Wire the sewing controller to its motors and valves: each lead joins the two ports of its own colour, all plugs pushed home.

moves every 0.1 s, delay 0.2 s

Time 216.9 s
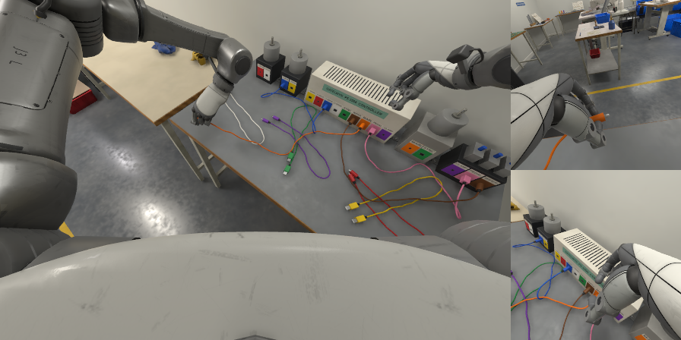C562 R596584356467594508525500597013t516530622i518571623m507547580r489544571e648513254 L451613363464591519546500589003t518462622i519436623m507451567r489454560e422528338 E500562

L498499498500514500500
L497499497500529500500
L497499496500536500500t500493498i501507497
L498499496500533500500t500492497i501508496
L499499498500521500500t500490496i502510495
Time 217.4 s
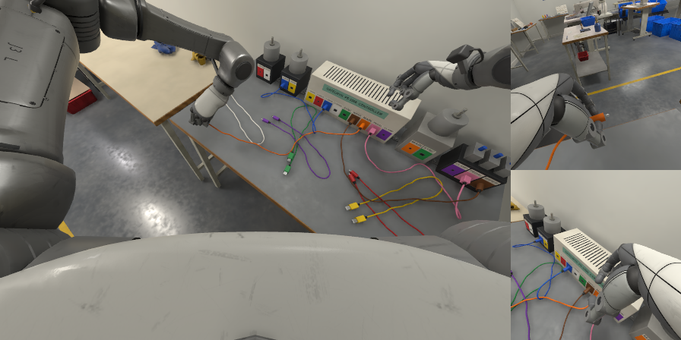C562 R596584355467594508525500597013t516530622i518571623m507547580r489544571e648513254 L450613363468591525563500578003t518462622i519436623m507451568r489454560e422525337 E500562

L499499499t500489496i502511495
Lt500490497i502509496
Lt500494499i501505498
Lt500494499
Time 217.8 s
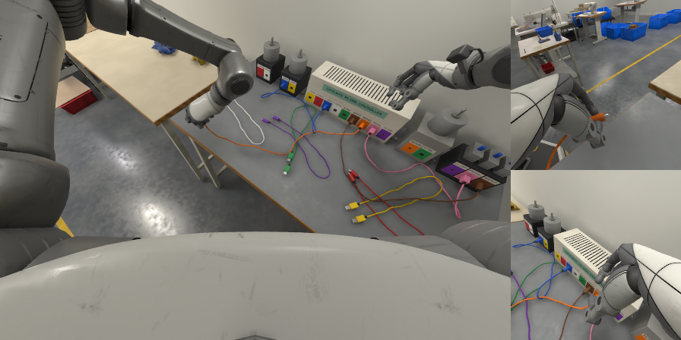C562 R596584356467594508525500597013t516530622i518571623m507547580r489544571e648513254 L450613363478591534584500554002t518462622i519436623m507451568r489454560e421520336 E500562

Lt500494498
Lt500494498
Lt500494497 B500500497
Lt500494498 B501499491
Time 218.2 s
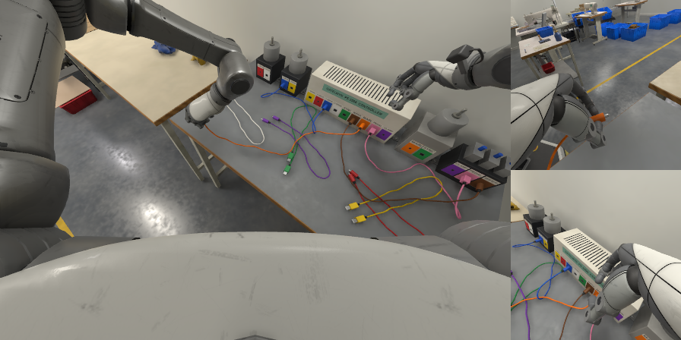C562 R596584356467594508525500597013t516530622i518571623m507547580r489544571e648513254 L450613363477591534584500554003t518462622i519436623m507451568r489454560e421520336 E500562

Lt500494498 B501498482
Lt500494498 B502496472
B502495462
Lt500494498 B503494453
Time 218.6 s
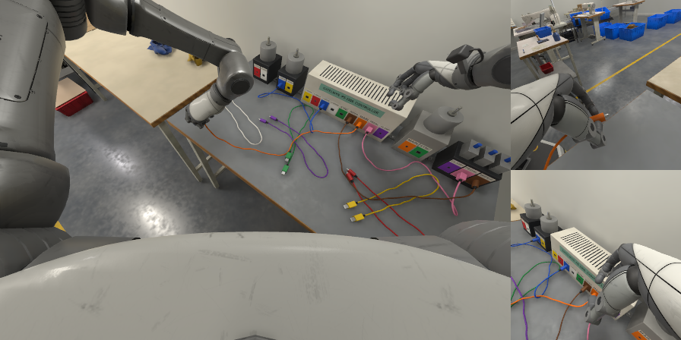C562 R596584356467594508525500597013t516530622i518571623m507547580r489544571e649513254 L451613363478591534584500555003t518462622i519436623m507451568r489454560e421520336 E500562

Lt500494498 B503494446
Lt500494498 B504493439
Lt500494498 B504492432
Lt500494498 B505491426
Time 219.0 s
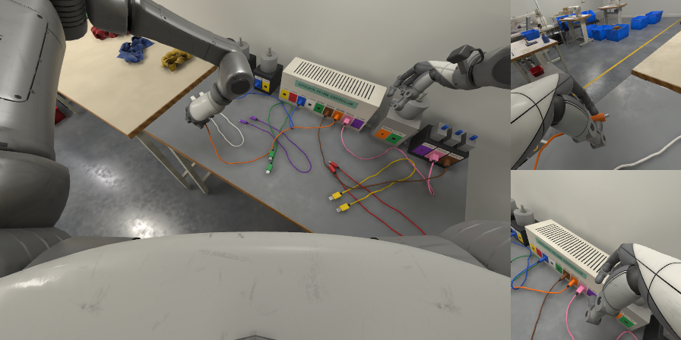C562 R596584356467594508525500597013t516530622i518571623m507547580r489544571e648513254 L451613363477591534584500555003t518462622i519436623m507451568r489454560e421520336 E500562

Lt500494498 B505490422
Lt500494498 B505490418
Lt500494498 B505490416
Lt500494498 B505490415
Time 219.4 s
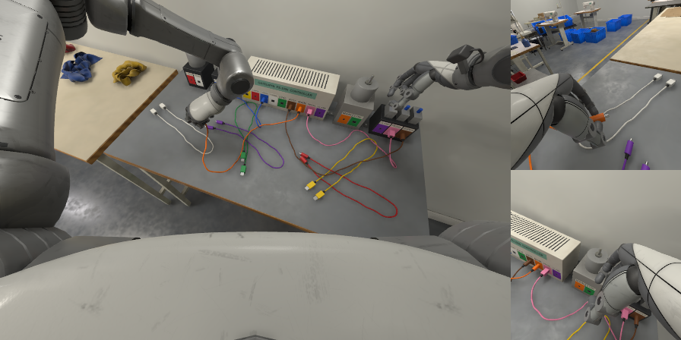C562 R596584355467594508525500597013t516530622i518571623m507547580r489544571e649513254 L451613363477591534584500555003t518462622i519436623m507451568r489454560e421520336 E500562

R498498498501500500500 Lt500494498 B505489415
Lt500494498 B505489416
Lt500494498 B505490419
Lt500494498 B504491422
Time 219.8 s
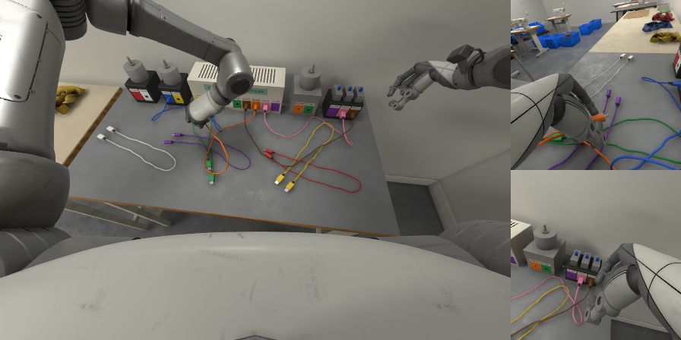C562 R596584355467594509525500597013t516530622i518571623m507547580r489544571e649513253 L450613363477591534584500555003t518462622i519436623m507451568r489454560e421520336 E500562

Lt500494498 B504491426
Lt500494498 B504491432
Lt500494498 B504492438
Lt500494498 B503494445
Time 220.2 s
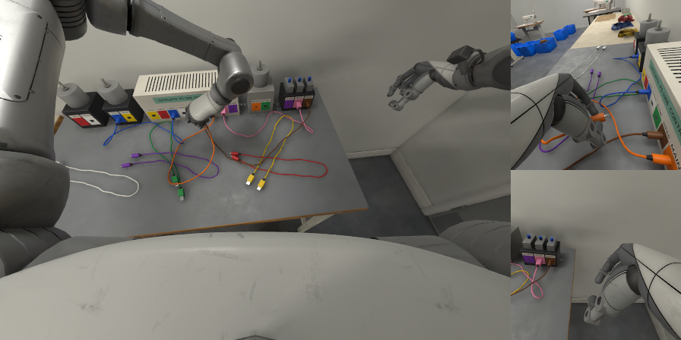C562 R596584355467594509525500597013t516530622i518571623m507547580r489544571e648513253 L450613363477591534584501555003t518462622i519436623m507451568r489454560e421520336 E500562

Lt500494498 B503495453
Lt500494498 B503495463
Lt500494498 B502496471
Lt500494498 B501498481
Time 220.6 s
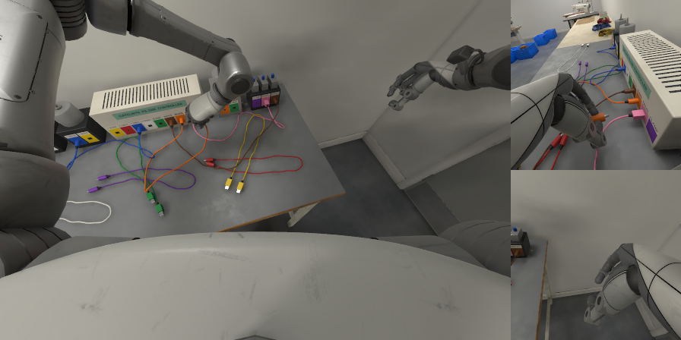C562 R595585355467594509525500597013t516530622i518571623m507547580r489544571e648513253 L450613363477591534584501555003t518462622i519436623m507451568r489454560e420520336 E500562

Lt500494498 B501499490
Lt500494498
Lt500494498
Lt500494498
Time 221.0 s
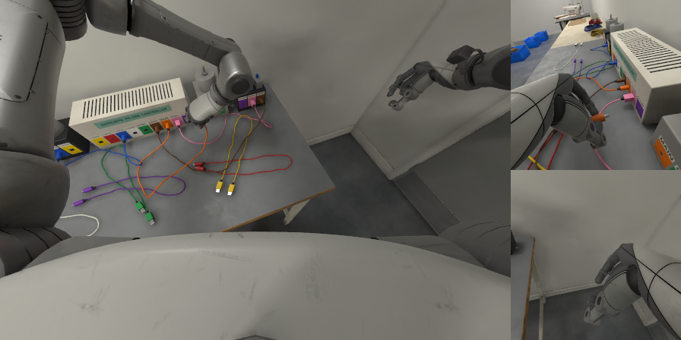C562 R595584356467594509525500597013t516530622i518571623m507547580r489544571e648513254 L450613363477591534584501555003t518462622i519436623m507451568r489454560e420520336 E500562

Lt500494498
Lt500494498
Lt500494498
Lt500494498
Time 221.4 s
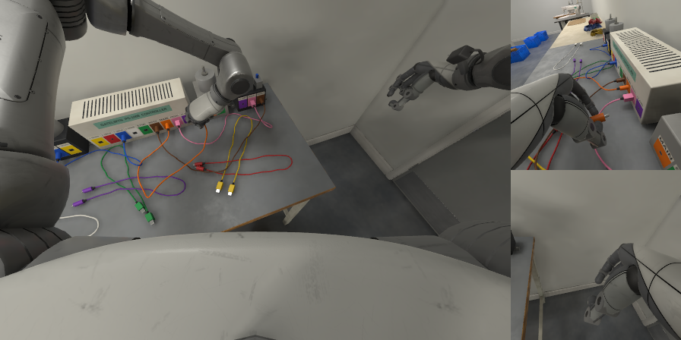C562 R596584355467594509525500597013t516530622i518571623m507547580r489544571e648513254 L450613363477591534584500555003t518462622i519436623m507451568r489454560e421520336 E500562

Lt500494498
Lt500494498
Lt500494498
L503500502500501500500t500494498
L513502511500503500500t500494498
L524506520501506500500t500494498
L531512528501509500500t500494498
